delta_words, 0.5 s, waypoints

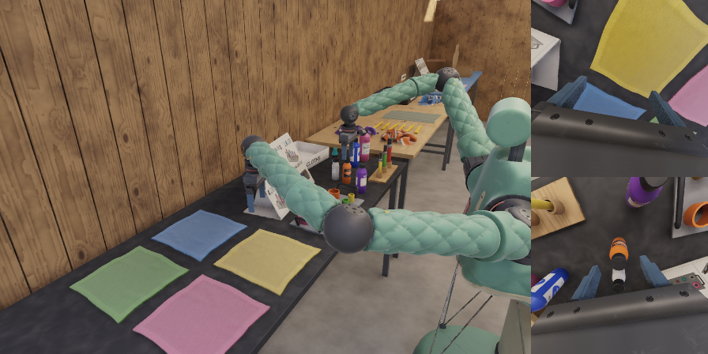R 384 618 1686, 0 100 0, -60 0 -80, 70. L -60 590 1160, 0 100 0, -32 0 -95, 110. Base. Camera 774, -2 39 92, 100 5 0

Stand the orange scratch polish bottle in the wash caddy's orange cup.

R down 84 away 1 tipaway 0 close 6 L right 0 tipaway 0
